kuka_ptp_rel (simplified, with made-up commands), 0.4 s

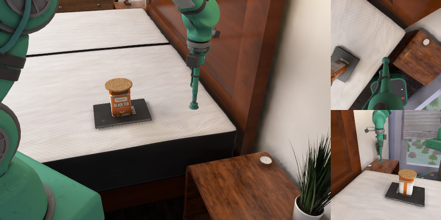R joints 6 35 26 68 -16 60 -22, 686 -59 155, 0 1 -100, 0 -100 -1, 40. Torso joints 391. Camera -56 -382 674, 72 42 -55, 51 -86 0

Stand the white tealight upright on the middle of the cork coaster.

PTP_REL {A1 7.80, A2 6.11, A3 -2.20, A4 -5.30, A5 -0.50, A6 1.67, A7 -8.33}
